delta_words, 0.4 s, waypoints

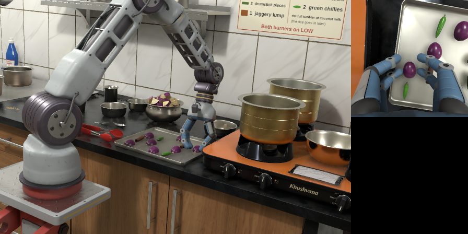R 102 484 1389, -11 96 -27, -92 0 39, 33, tips 18 -25 146, 18 24 147, -18 25 147, -18 -25 146. Camera 509, 2 27 96, 100 -6 0

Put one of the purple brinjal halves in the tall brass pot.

R down 3 tipaway 0 close 15t500508500i500493500m500494500r500508500
